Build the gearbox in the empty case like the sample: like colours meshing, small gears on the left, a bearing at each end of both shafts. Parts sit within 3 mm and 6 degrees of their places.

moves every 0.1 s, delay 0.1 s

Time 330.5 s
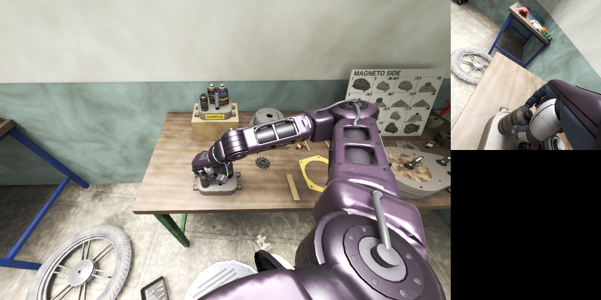C547 R482615324499600501406498533016t513519604i513559605m505537553r491536547l482535542e571557323 E471549

Rt500496500i500504500
Rt499494500i500506500m500499502r500500501l500500501
Rm500500505r500498505l500499504
Rt500497500i500503500m500500506r500499504l500499503
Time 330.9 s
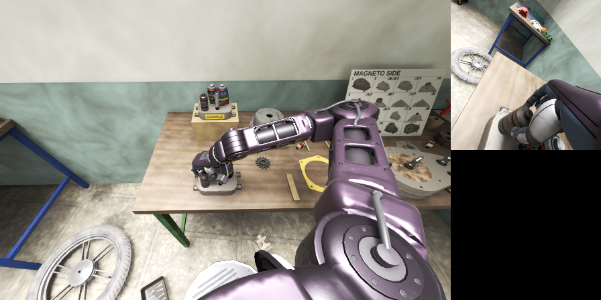C547 R482615324499600501406498533023t513515604i513564606m505537554r491536547l482535543e571557323 E471549

Rm500500505l501499505
R499495499m500500505r500500502
R499487499i500499500l501499503
R499474499r500500502l500499502
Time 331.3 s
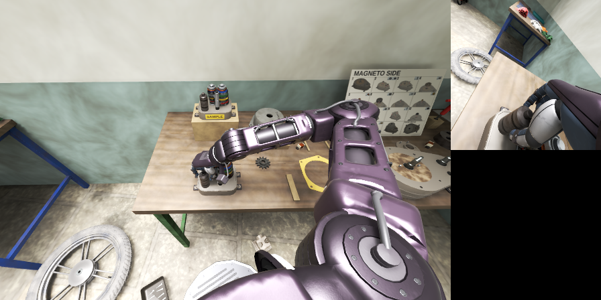C547 R482613324499600501406499533026t513513604i513566606m505537560r491534552l482533548e571556323 E471549

R499460499m500500501r500500502l500500501
R499461499l500500501
R499478499r500500502e502487499
hold
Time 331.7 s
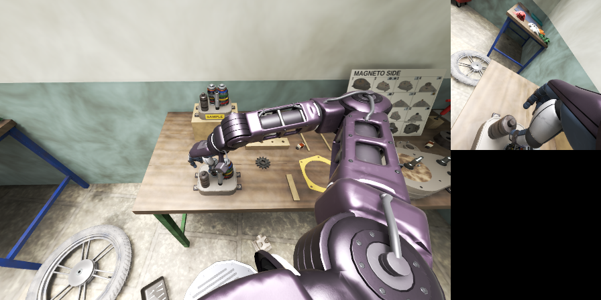C547 R482600324499600501406498533026t513513604i513565606m505537562r492534554l482533550e572550322 E471549

hold
hold
R497479502t500495500i500506500
R494459506t500483500i500518500
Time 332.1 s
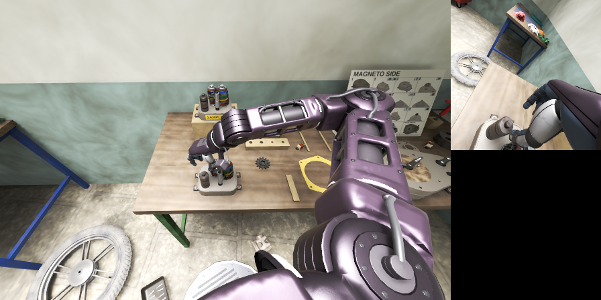C547 R482600324499600501406499533026t513513604i513565606m505537562r492534555l482533550e571549322 E471549

R486453517t500477499i500523498
R478460526500500499500
R474464533499500499500
R475468532e473481508
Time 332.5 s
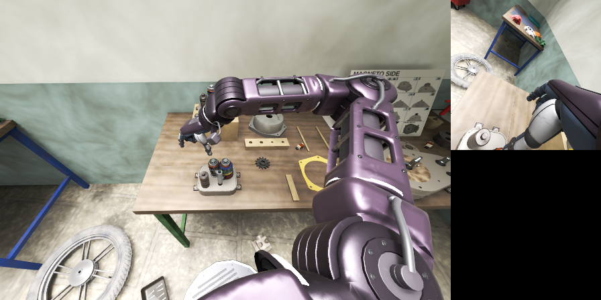C547 R476582332499600500406499533059t513491604i513588604m505537562r492534555l482533550e564541326 E471549

R484479521e483486504
R493491507e492496502
Re500500500
hold
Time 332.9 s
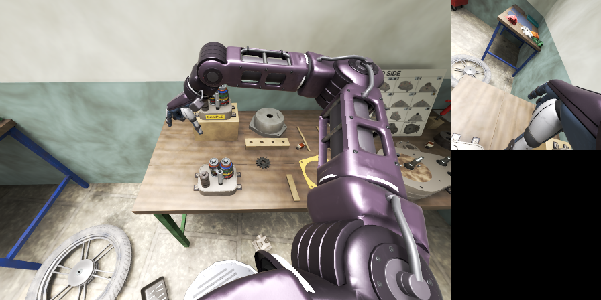C547 R471575340500600500406500533061t513490603i513589604m505537562r492534555l482533550e559538327 E471549

hold
hold
hold
hold
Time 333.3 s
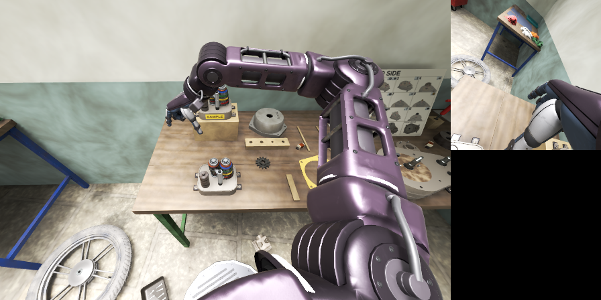C547 R471575340499600500406500533061t513490603i513589604m505537562r492534555l482533550e559537327 E471549

hold
hold
hold
hold
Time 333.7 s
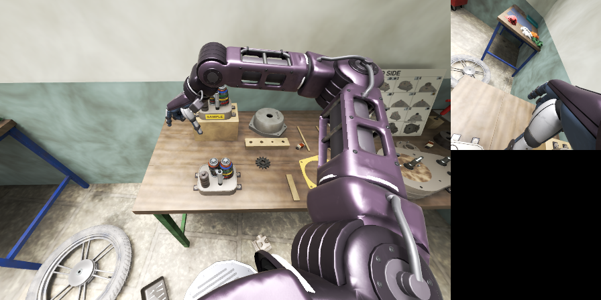C547 R471575340499600500406500533061t513490603i513589604m505537562r492534555l482533550e559537327 E471549

hold
hold
hold
hold
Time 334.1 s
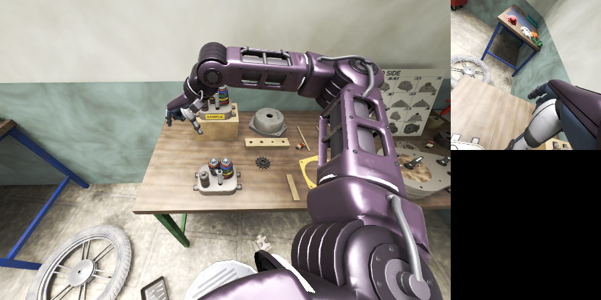C547 R471575340499600500406500533061t513490603i513589604m505537562r492534555l482533550e559537327 E471549

done
